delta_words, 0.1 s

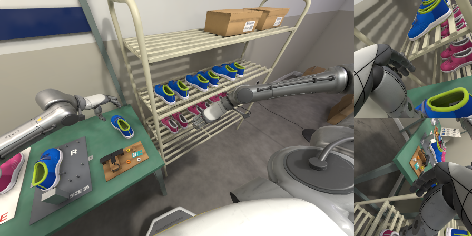R 139 467 417, -24 90 38, -86 -1 -52, 70, tips 12 8 134, 25 94 136, 6 94 136, -11 94 131. L -351 433 462, 5 97 26, -51 24 -82, 83, tips 11 -1 134, 25 -101 135, 6 -101 135, -11 -101 131. Base. Camera 623, 0 72 70, 100 0 0

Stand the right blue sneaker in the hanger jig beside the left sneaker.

R right 0t500500500i500500500m500500500r500500500 L left 1 down 26 away 8 cw 4 tipleft 9 open 1t500501500i500499500m500501500r500500500 B500500500
